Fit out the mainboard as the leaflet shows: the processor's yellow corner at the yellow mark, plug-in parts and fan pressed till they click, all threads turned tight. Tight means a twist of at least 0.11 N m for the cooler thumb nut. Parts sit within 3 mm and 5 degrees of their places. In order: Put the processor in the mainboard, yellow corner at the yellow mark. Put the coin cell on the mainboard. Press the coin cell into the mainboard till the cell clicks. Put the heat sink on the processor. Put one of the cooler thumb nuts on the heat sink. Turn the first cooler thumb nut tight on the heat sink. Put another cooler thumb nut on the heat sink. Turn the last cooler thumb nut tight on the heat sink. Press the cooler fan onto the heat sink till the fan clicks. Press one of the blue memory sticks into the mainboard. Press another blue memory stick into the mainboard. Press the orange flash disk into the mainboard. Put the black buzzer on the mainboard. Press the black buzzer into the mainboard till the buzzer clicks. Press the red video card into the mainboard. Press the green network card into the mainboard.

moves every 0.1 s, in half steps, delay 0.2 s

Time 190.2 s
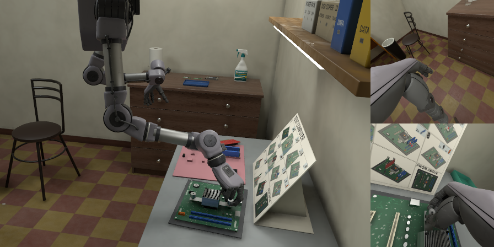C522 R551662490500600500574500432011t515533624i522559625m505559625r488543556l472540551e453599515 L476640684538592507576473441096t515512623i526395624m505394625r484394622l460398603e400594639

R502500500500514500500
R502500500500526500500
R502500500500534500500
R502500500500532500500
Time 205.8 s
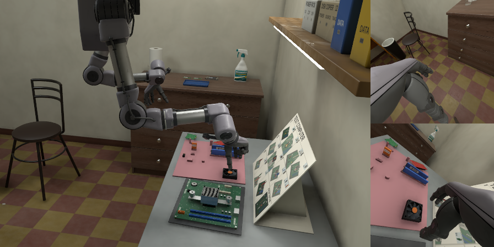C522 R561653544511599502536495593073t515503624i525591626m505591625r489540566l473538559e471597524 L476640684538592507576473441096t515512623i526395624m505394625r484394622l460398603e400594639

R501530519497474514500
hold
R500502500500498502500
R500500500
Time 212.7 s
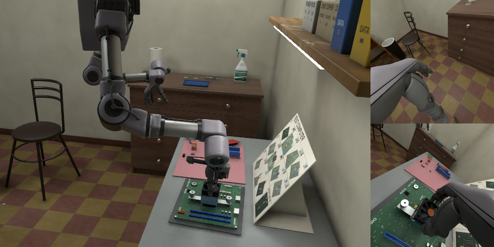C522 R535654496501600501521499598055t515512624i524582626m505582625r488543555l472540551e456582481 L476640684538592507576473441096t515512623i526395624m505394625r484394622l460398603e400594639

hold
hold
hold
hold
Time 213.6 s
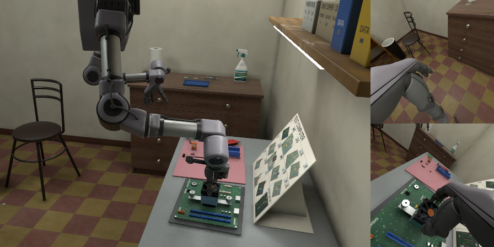C522 R534654496501600501521499598055t515512624i524582626m505582625r488543555l472540551e455582481 L476640684538592507576473441096t515512623i526395624m505394625r484394622l460398603e400594639

R500504500
R500504500
hold
hold
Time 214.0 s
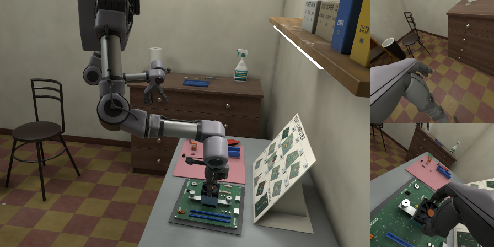C522 R534655496501600501521499598055t515512624i524582626m505582625r488543555l472540551e456582481 L476640684538592507576473441096t515512623i526395624m505394625r484394622l460398603e400594639

R500500500
hold
Rt502528495i499487498m500486497r500500501
R498502500t504543487i499479496m500479494l500500501
R498506501t505549483i498475495m500475493
R496510501t505550482i498474495m500474492
R493516502l500500499
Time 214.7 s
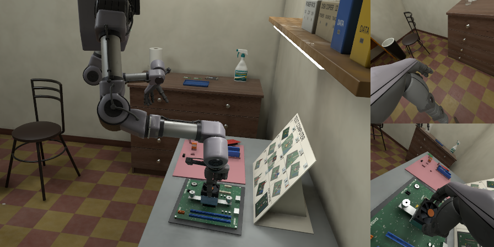C522 R534655496501600501521499598054t514513624i524581625m505581625r488543556l472540551e455583482 L476640684538592507576473441096t515512623i526395624m505394625r484394622l460398603e400594639

R491522504
R488528505
R486528505
R484530504
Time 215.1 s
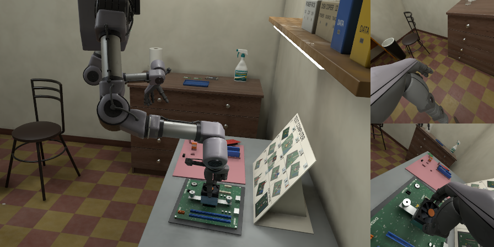C522 R534656496501600501521499598053t513513624i524581625m505582625r488543556l472540551e455583482 L476640683538592507576473441096t515512623i526395624m505394625r484394622l460398603e400594639

hold
hold
R489520503
R493510502
R498502501
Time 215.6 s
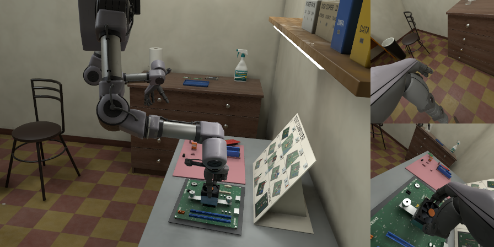C522 R534656496502600501521499598053t513513624i524581625m505581625r488543556l472540551e455583482 L476640683538592506576473441096t515512623i526395624m505394625r484394622l460398603e400594639

R500494500
R500494498
R502494499
hold
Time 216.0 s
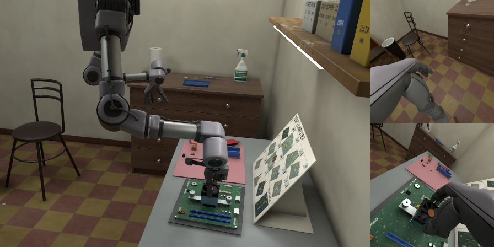C522 R534655496501600501522499598053t513513624i524581625m505582625r488543556l472540551e455583481 L476640684538592507576473441096t515512623i526395624m505394625r484394622l460398603e400594639

hold
R500496500t503527495i499486498m500486497
R500500498t500501500i500500501m500499500
Rt500499500i500501500m500501500
hold
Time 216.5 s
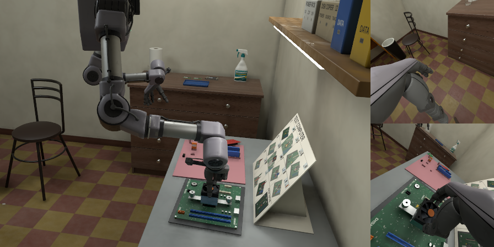C522 R534655496501600501521499598055t513512624i524582626m505582625r488543556l472540551e456583482 L476640684538592507576473441096t515512623i526395624m505394625r484394622l460398603e400594639

R500500500t499500500i500500499m500501500
Ri500501500
Rt500496500i500504500m500504500
R500496500t501492500i501509500m500507500r500498504l500499504
R500480500t502492500m500508500r500497507
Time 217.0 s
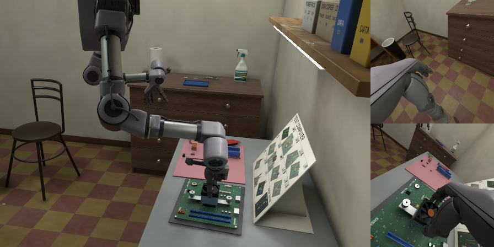C522 R534655496501600501521499598060t513510624i524585626m505585625r488543556l472540551e456583482 L476640684538592507576473441096t515512623i526395624m505394625r484394622l460398603e400594639

R500462498499502498500t502496500i500503500m500504500l500499504
R508452492492508482500t501500500i500499500r500499505l500499504
R513450491486512466500t500502500i500497500m500498500r500500503l500499504
R514462493485514461500i500497500m500497500r500500503l500499504
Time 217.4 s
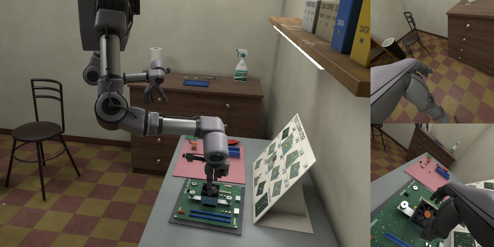C522 R535648496505600498523500597074t515503624i525591625m505592625r489540563l473539555e452579476 L476640684538592507576473441096t515512623i526395624m505394625r484394622l460398603e400594639

R514478495488512466500t500501500
R509490498493506480500l500499501
R502498499496502491500
hold
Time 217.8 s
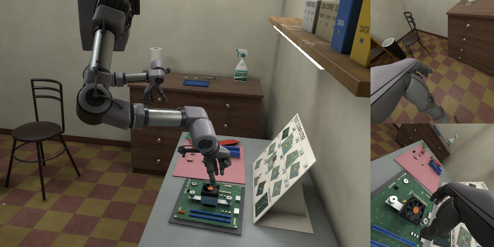C522 R538643494527596488531503595069t515505624i524589625m505589625r489540566l473538559e443572470 L476640684538592507576473441096t515512623i526395624m505394625r484394622l460398603e400594639

hold
R500500500
hold
B501503502
B502512507
B504524514
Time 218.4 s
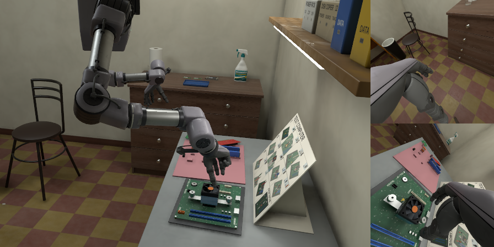C522 R538643494528595488531503595069t515505624i524589625m505589625r489540566l473537559e443572470 L476640684538592507576473441096t515512623i526395624m505394625r484394622l460398603e400594639

B507538522
B509549529
B510558535
B510563538
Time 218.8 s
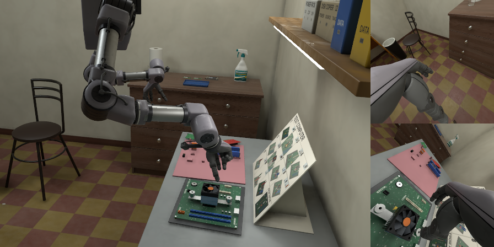C522 R543643510528595489527503596069t515505624i524589625m505589625r489540566l473537559e450572485 L472640697538592508579473444096t515512623i526395624m505394625r484394622l460398603e398594651

B510565539
B511565539
B510562537
B510556533
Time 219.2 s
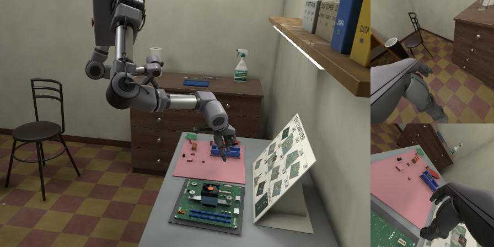C522 R552643549529595492516503599069t515505624i524589625m505589625r489540566l473537559e463572515 L461640727537592512584473453096t515512623i526395624m505394625r484394622l460398603e393594674

B508546527
B506535521
B504522514
B502510506
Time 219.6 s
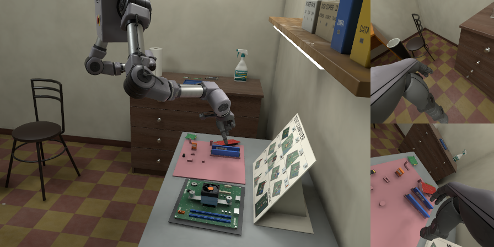C522 R556643583530595495507503600069t515505624i524589625m505589625r489540566l473537559e470572538 L450640752535592516588473461096t515512623i526395624m505394625r484394622l460398603e387594691

hold
hold
hold
hold
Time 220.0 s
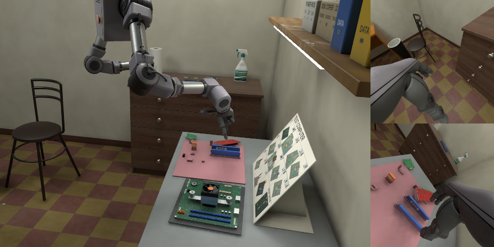C522 R557643589530595495506503600069t515505624i524589625m505589625r489540566l473537559e470572541 L447640756535592516589473463096t515512623i526395624m505394625r484394622l460398603e386594693

hold
hold
R504506499502502507500t500504500i500497500m500497500
R513512497504506517500t500508500i499493500m500493500
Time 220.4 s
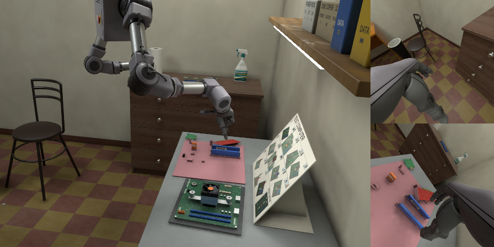C522 R557643589530595495506503600069t515505624i524589625m505589625r489540566l473537559e470572541 L447640756535592516589473463096t515512623i526395624m505394625r484394622l460398603e386594693

R524522494508510533500t500511500i499490500m500490500
R533530492512512542500t500511500i499489500m500489500
R526538494512510534500t500511500i499489500m500489500
R515540500507506520500t500510500i499489500m500489500
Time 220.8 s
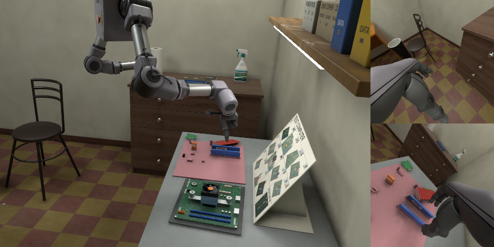C522 R560647588510599500512499599049t515515624i523579626m505579626r489540566l473537559e479578549 L447640756535592516589473463096t515512623i526395624m505394625r484394622l460398603e386594693

R504528501502502509500t500509500m500489500
Rt500508500i499495500m500494500
Rt500503500i500496500m500496500
Ri500499500
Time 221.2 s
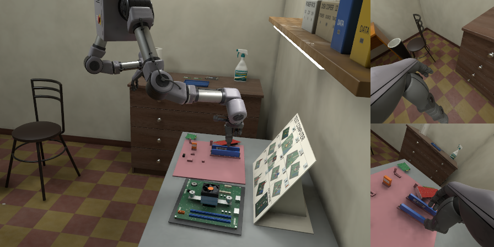C522 R562653588500600503514497599026t515526624i522568626m505566626r489540566l473537559e485581556 L447640756535592516589473463096t515512623i526395624m505394625r484394622l460398603e386594693

R498500500t501507498i500495499m500495498r500500499
Rt500501500i500499500m500499500r500499500
R496508501t500504499i500497499m500498499r500500499
R491522502500502502500t500498501i500501500m500502501r500500501
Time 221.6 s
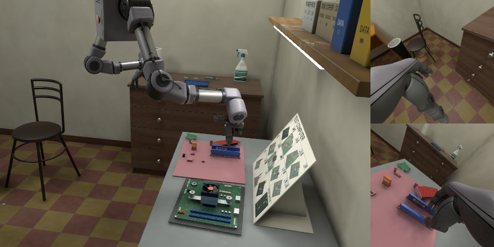C522 R562653588501600503514497599017t515531623i522564625m505563625r489540566l473537559e484581556 L447640756535592516589473463096t515512623i526395624m505394625r484394622l460398603e386594693

R487534503498502501500
R489538503
R493536502
R497530503
